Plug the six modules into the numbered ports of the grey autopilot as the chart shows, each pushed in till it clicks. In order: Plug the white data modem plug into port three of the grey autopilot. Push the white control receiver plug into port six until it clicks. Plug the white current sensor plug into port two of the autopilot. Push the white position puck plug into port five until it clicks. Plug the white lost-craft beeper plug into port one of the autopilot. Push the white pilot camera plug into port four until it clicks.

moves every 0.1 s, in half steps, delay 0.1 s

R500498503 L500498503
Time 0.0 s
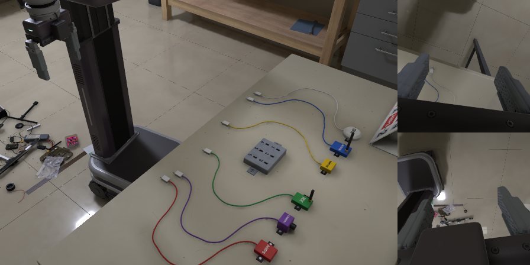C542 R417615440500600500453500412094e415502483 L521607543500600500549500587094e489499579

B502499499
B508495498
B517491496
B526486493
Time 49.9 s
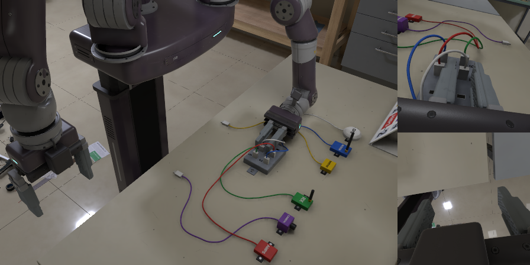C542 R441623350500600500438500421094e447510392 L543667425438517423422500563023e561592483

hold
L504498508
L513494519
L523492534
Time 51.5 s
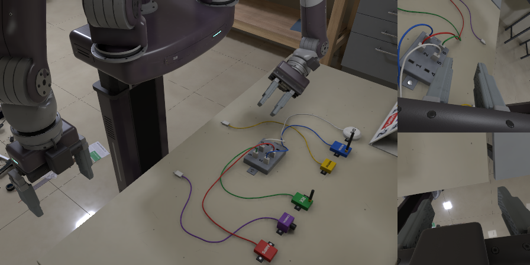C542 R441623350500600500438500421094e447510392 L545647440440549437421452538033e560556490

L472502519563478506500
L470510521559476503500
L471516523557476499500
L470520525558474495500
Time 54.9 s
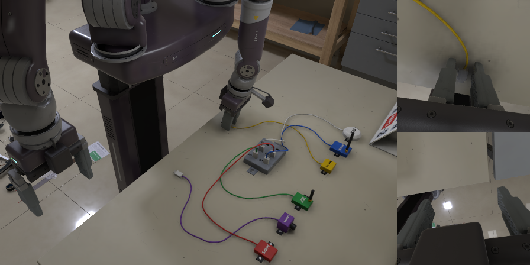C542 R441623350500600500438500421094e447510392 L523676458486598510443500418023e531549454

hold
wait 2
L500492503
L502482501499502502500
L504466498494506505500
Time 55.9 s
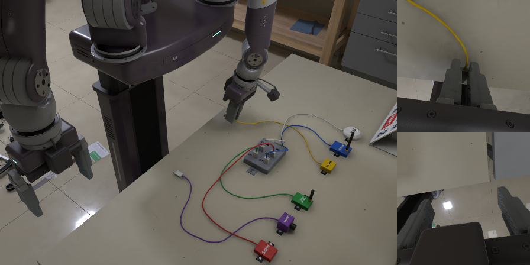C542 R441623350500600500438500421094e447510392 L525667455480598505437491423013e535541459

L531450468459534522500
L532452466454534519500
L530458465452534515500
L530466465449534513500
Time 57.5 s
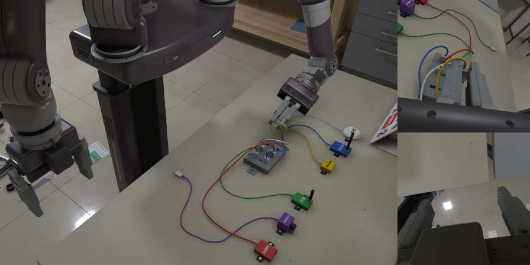C542 R441623350500600500438500421094e447510392 L551652429437534430422473557013e562571485

L514534491462502488500
L509536494475500490500
L504536498487498493500
L500528500495498496500
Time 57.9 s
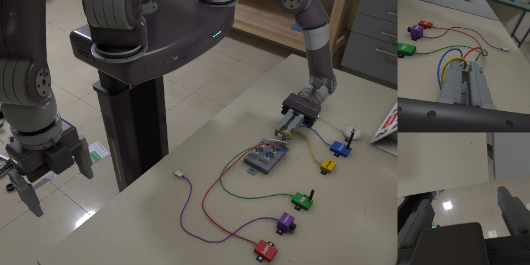C542 R441623350500600500438500421094e447510392 L555659426437518424423497563013e564587486

L499518502498500499500
L500508500
hold
hold
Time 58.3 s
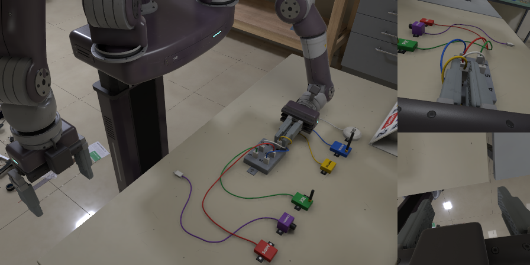C542 R441623350500600500438500421094e447510392 L555663426438517424422500563013e564592486

hold
L498502503500498500500
L498504503
L499506502
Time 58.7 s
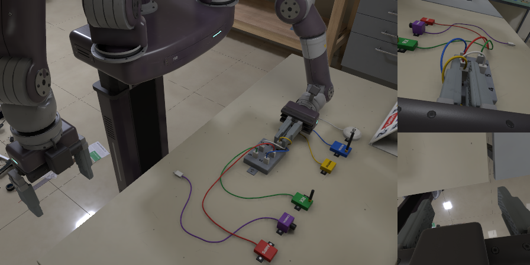C542 R441623350500600500438500421094e447510392 L555664426439517423422500562013e564592486

L499506502
L499508502
L499510502
L499512502
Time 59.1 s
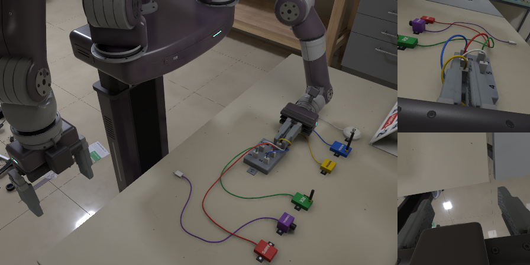C542 R441623350500600500438500421094e447510392 L555665426439517423422500562013e564594486

L499514502
hold
hold
L497508500
L497512500
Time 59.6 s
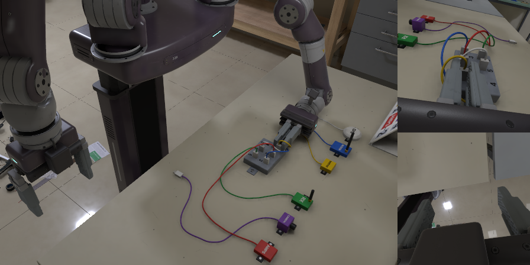C542 R441623350500600500438500421094e447510392 L555666426438516423422500562013e564596486

hold
hold
L497508500
L497504500
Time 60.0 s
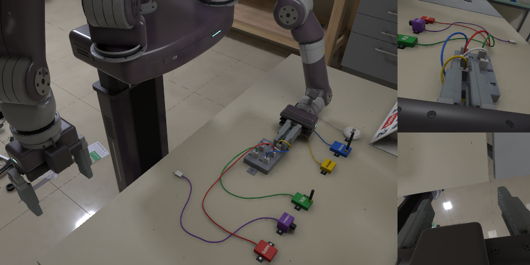C542 R441623350500600500438500421094e447510392 L555666426438515423422501562013e564597486

hold
hold
hold
L499500502
L499498502
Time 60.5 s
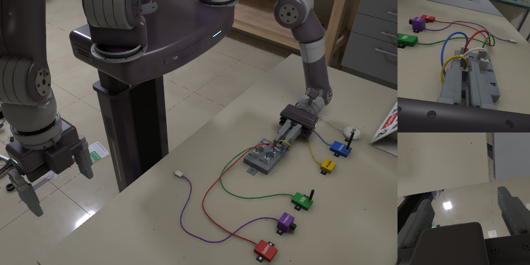C542 R441623350500600500438500421094e447510392 L555666426439517423422500562013e564596486

L499496502
hold
hold
L499496502499500502510
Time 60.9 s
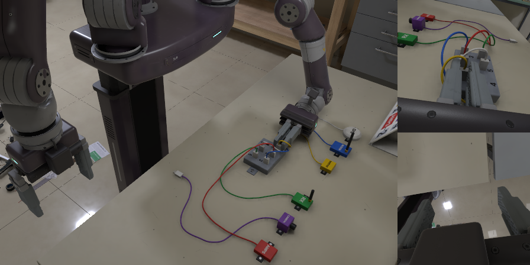C542 R441623350500600500438500421094e447510392 L555666426439518423422500562013e564595486

L499496502499500502505
hold
hold
L504498508
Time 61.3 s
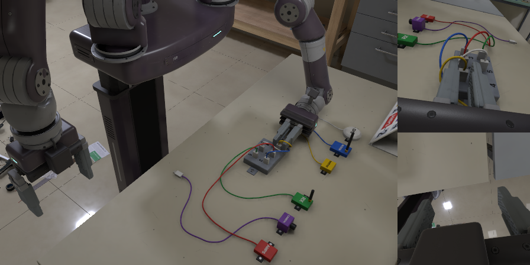C542 R441623350500600500438500421094e447510392 L555666426439517423422499562018e564595486

L513496519
L524492532
L534490545
L533480546
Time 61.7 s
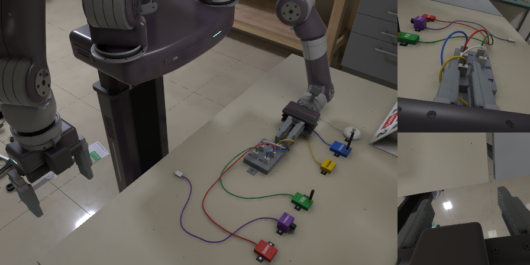C542 R441623350500600500438500421094e447510392 L557665429439517423422499562018e566594488

L524466535502498501500
L506450512505492504500
L484438491511486505500
L464440472519478511515
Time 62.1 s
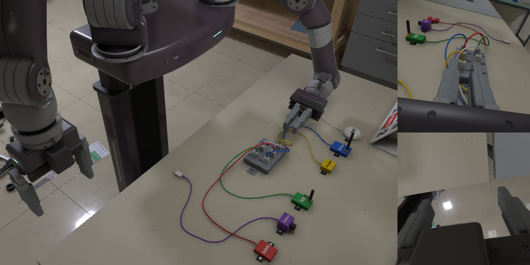C542 R442623350500600500438500421094e447510392 L563658436441518421420497560018e568587493

L450450459526470516500
Re500502500 L442462454533466516500e454402464
Re500504500 L435470453540462516500e442398458
L431478455544460514500
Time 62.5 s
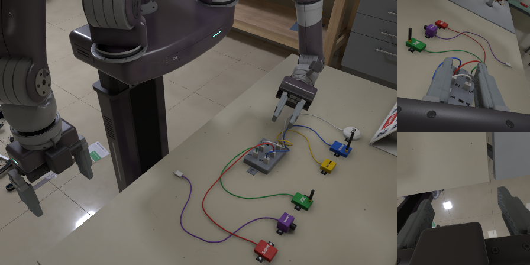C542 R441623350500600500438500421094e447510392 L553648428456529415410480539033e559566489

L429488459545458513500
L428498463546460508500
L426506466546462504500
L425512471548462502500
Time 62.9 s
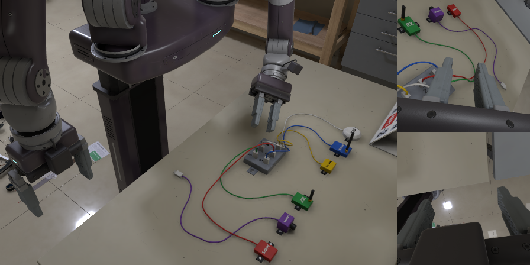C542 R441623350500600500438500421094e447510392 L538645418479554419406465501033e540548480

L424516475546460504500
L426520479547462507500
L427526482550464509500
L424530482553472511500
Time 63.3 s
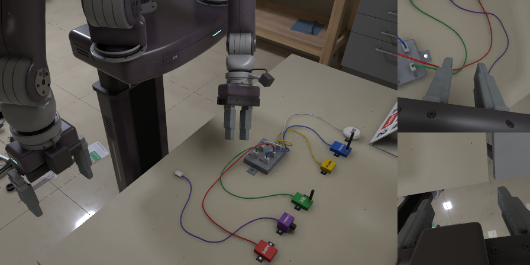C542 R441623350500600500438500421094e448510392 L522649412497580440413468462033e520540475

Re497500500 L419532486557482509500e458524442
L418534488559488508500e459540434
Re500500497 L415534491559486508500
L427534492552482510500
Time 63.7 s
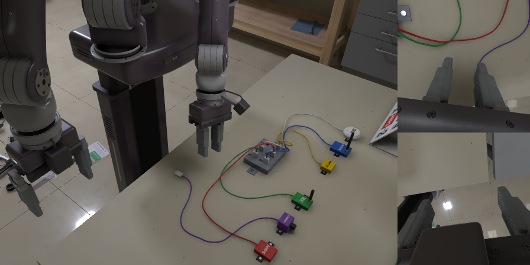C542 R441624350500600500438500421094e448511393 L504656408499597477423484439033e509545463

L445532495539476514500
L461534499527474514500
L478530499517478514500
L490524500509486511500
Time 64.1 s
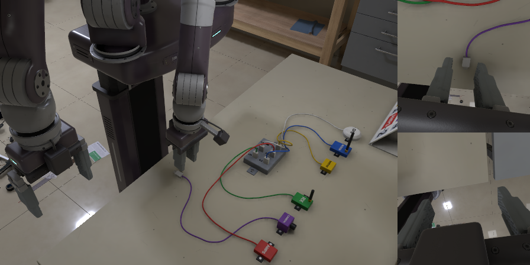C542 R441624350500600500438500421094e448510392 L490663406492599507434500424033e504557450

L497516500
L502510501499498502500
hold
hold
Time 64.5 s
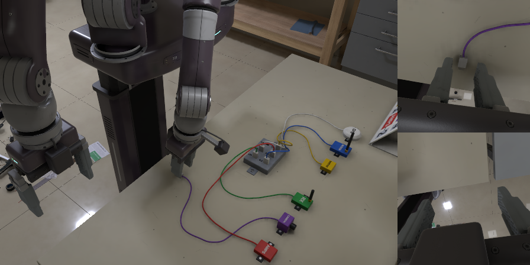C542 R441623350500600500438500421094e448510392 L489668406486598511439500420033e505561448

hold
hold
L499508502500500500496
L498520503500500500492
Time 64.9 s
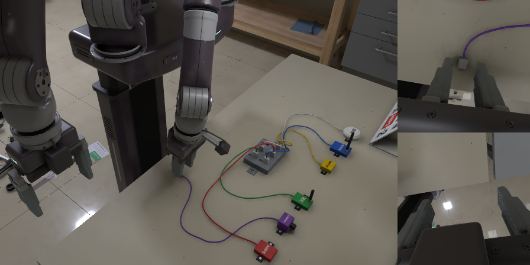C542 R441623350500600500438500421094e448510392 L489668406486598511440500420033e505561448

L498526506
L498528506
L499524504
L500516503
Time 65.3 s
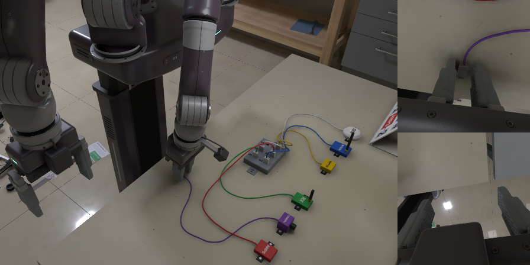C542 R441623350500600500438500421094e448510392 L489674407486598511440500420025e504566447

L500508503
hold
L499502502500500500475
hold
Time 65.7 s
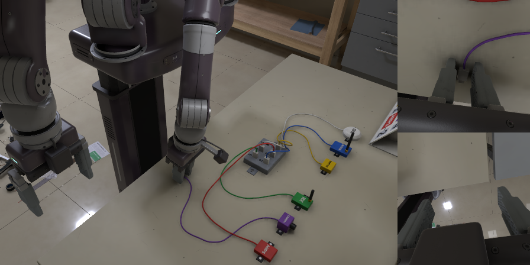C542 R441623350500600500438500421094e448510392 L489675407486598511440500420024e504567447

L500502503
hold
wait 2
L502492504
L504482505498502499500
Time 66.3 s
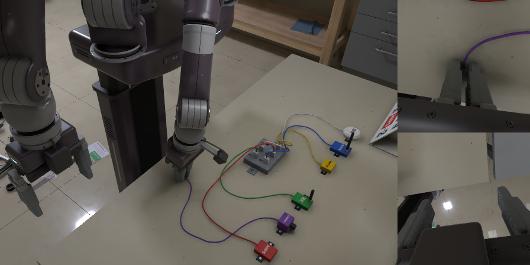C542 R441623350500600500438500421094e448510392 L488675406486598510440500420013e504568447

L508464503494508495500
L516452504487514491500
L531446505477520488500
L544446504468524487500
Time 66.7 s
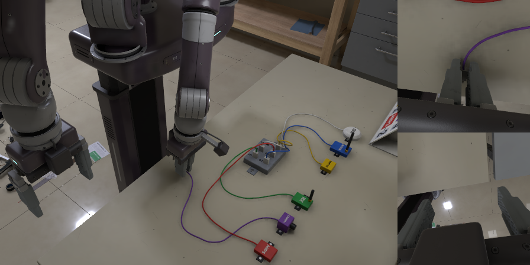C542 R441623350500600501438500421094e448510392 L490669407490599506435498424013e504560449

L555442505455522487500e519434570
Re498502496 L560440509444520489500e528436584
L563446511440518491500e531456591
L561454512440518491500e533480588
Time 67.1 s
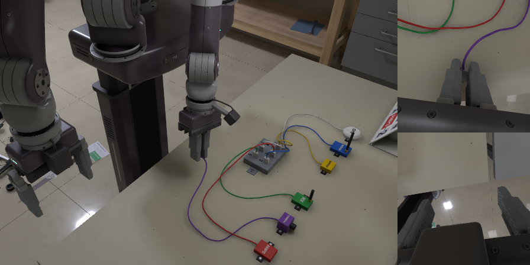C542 R441623350500600501438501421094e448510392 L502657407497597474423481439013e508545464

Re500504500 L562466513443524491500e534490559
Re500504500 L566476515445532487500e544498524
Re500504500 L563484518449538488500e560510496
L565490522453542491500e582526485
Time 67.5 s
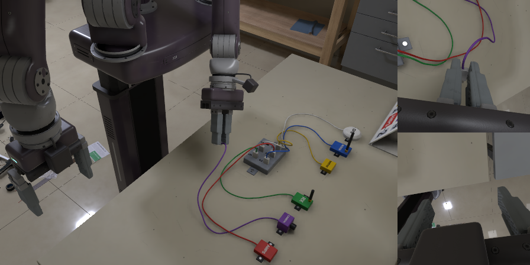C542 R441623350500600500438500421094e448511393 L515649410494577437412466466013e516542476

L565498530453544493500e607546481
L564502534454544496500e628558486
Re500500503 L565508540452544495500e628578511
L564512544450544494500
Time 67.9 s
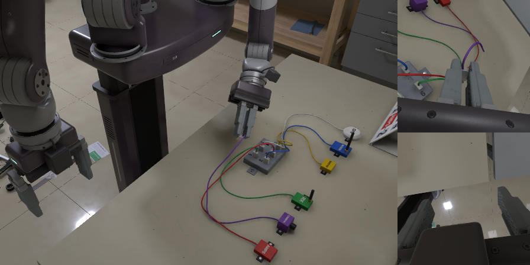C542 R441624350500600500438500421094e448511393 L528648415475553419406467508013e538550473

L561518549453542491500
L555524550457540488500
L546532546463536486500
L538540540471528486500
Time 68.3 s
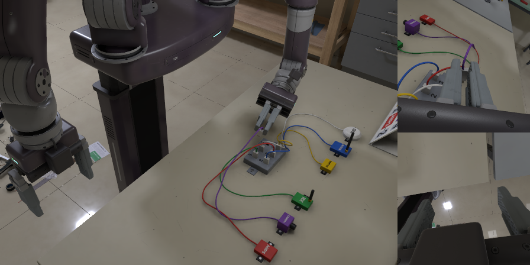C542 R441623350500600500438500421094e448511393 L542652425450526417413483547013e559570482

L526542529481520489500
L514538518489512492500
L504528508
L500518503
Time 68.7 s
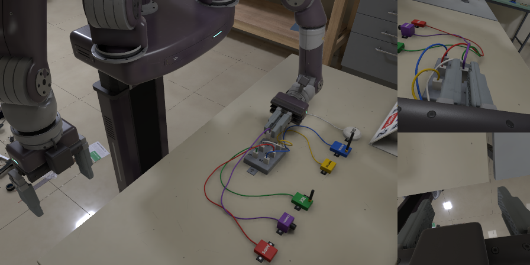C542 R441623350500600500438500421094e447511393 L548660431439517423422499562013e566585486

L500510500501500498500
hold
hold
hold
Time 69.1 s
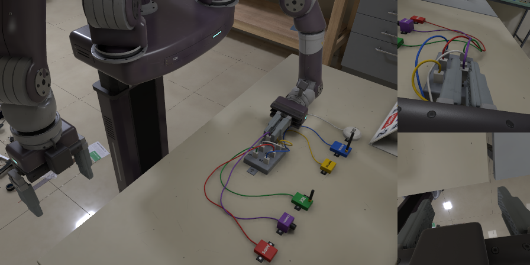C542 R441623350500600500438500421094e448511393 L548663431439518423422499562013e566588486

L499502504
L499506504498500499500
L499506504
L500506503
L500508503
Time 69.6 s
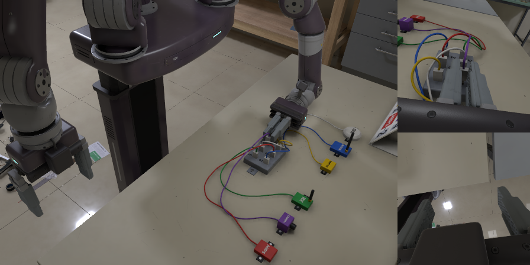C542 R441623350500600500438500421094e448511393 L548664431439517423422500562013e566589486

L500510503500500500500
L500512503
L500512503
L499510502
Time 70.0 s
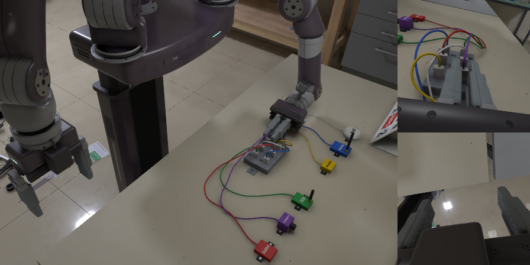C542 R441623350500600500438500421094e448511393 L548666431438516423422500563013e566591486

hold
hold
L500508503
L500510503
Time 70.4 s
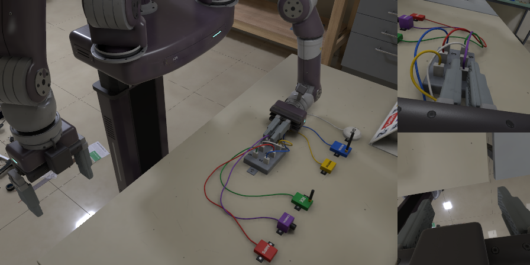C542 R441623350500600500438500421094e448511393 L548666431438516423422500562013e566592486

hold
hold
L499506502
L499504502
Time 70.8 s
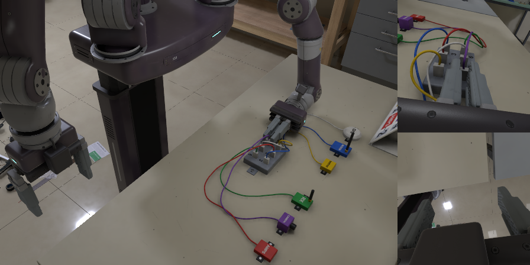C542 R441623350500600500438500421094e447511393 L548666431438515423422501562013e566593487

L499502502
hold
hold
L500500503
L500496503
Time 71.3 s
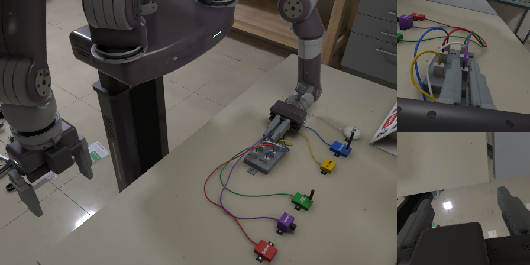C542 R441623350500600500438500421094e448511393 L548666431439517423422500562013e566592486

hold
hold
hold
L500496503499500502510
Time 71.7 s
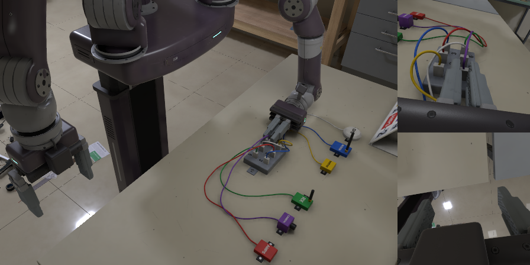C542 R441623350500600500438500421094e448511393 L548666431439518423422500562013e566591486

L500496503499500502505
hold
hold
L504498508
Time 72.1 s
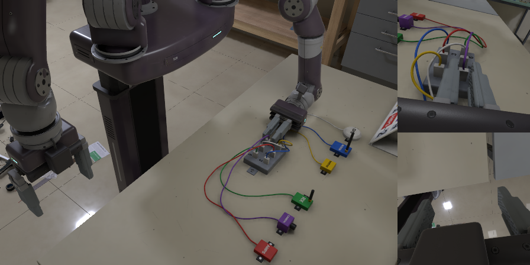C542 R441623350500600500438500421094e447511393 L548666431438517423422500562018e566591486

L513496519
L523492534
L532488545
L537478548
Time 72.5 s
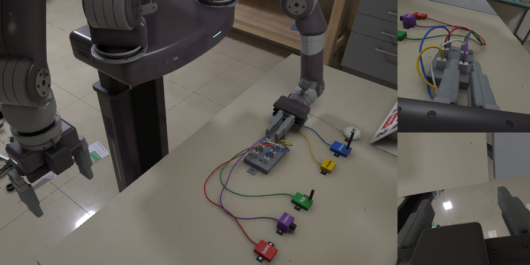C542 R441623350500600500438500421094e448511393 L552665436439517423422500562018e568590489

L532462545
L526442536
L519422526
L515410521500502500532
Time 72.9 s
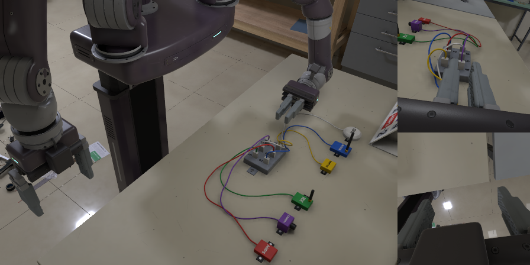C542 R441623350500600500438500421094e447511393 L559656445439517423421500562018e571583496

L513406519
L510420517499500502540
L508438513499500502540
L503462510497502500516
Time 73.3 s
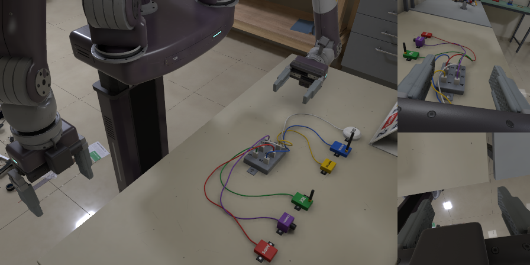C542 R441623350500600500438500421094e448511393 L562638448439518422421500562090e571567500

L501482506
hold
L499498502500500500500
hold
hold
